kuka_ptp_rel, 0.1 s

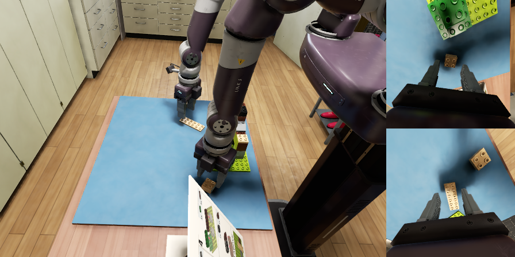R joints -8 70 1 93 -1 16 -139, 481 -135 944, 1 0 -100, -54 -84 0, 51. L joints -6 58 15 103 -1 4 62, 407 155 947, -1 0 -100, -83 56 1, 52. Torso joints 922. Base. Camera 495 540 1495, -5 -72 -69, -100 0 7

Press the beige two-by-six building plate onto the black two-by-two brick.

R: PTP_REL {A1 -0.01, A2 1.47, A3 0.16, A4 -1.33, A5 -0.03, A6 -0.30, A7 0.03}
